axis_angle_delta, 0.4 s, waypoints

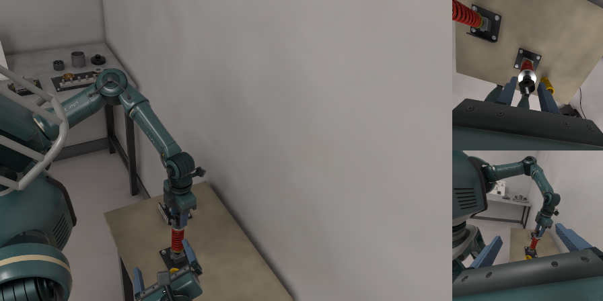R 325 -225 396, 9 98 -19, 90 0 43, 110. L 451 35 210, 0 0 -100, 22 -97 0, 43. Base. Camera 177 -742 1143, 36 69 -63, 92 -39 10

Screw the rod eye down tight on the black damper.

right position: 0.0 0.0 0.0
left position: 0.0 0.1 0.0; rotation: 0.00 0.00 1.00 51.0
base: 0.0 0.0 0.0
